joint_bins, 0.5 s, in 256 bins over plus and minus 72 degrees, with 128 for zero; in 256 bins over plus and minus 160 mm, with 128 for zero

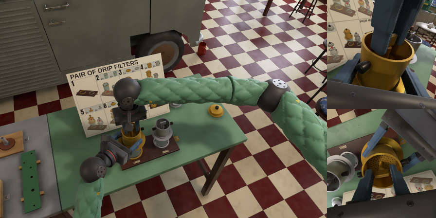R joints 84 0 -84 87 -97 96 -99, 690 287 190, 0 0 -100, -9 100 0, 33. L joints 1 34 4 125 -105 53 -30, 689 290 137, 66 -70 -26, -72 -69 1, 72. Torso joints 680. Base. Camera 178 324 945, 60 -19 -78, -23 -97 5

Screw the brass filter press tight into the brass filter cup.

130 128 126 128 131 126 24 76 128 128 128 128 128 128 128 133 128 128 128 128
